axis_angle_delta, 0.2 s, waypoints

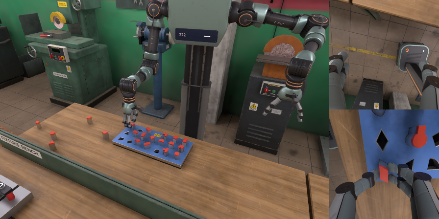R 455 -269 47, 3 -1 -100, 99 -16 3, 10, tips 0 -14 145, 12 13 146, -12 13 146. L 368 466 190, 0 0 -100, 0 -100 0, 126, tips 0 75 145, 12 -74 147, -12 -74 147. Base. Camera 1303 161 730, -82 -23 -53, -28 96 0

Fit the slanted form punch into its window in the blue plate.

right position: 0.0 -0.1 -0.1; rotation: 0.05 0.99 -0.14 0.1; gripper: 1.6; thumb: 0.0 -0.2 0.0; index: 0.0 0.3 0.0; middle: 0.0 0.3 0.0
left position: 0.0 0.0 0.0
base: 0.0 0.0 0.0
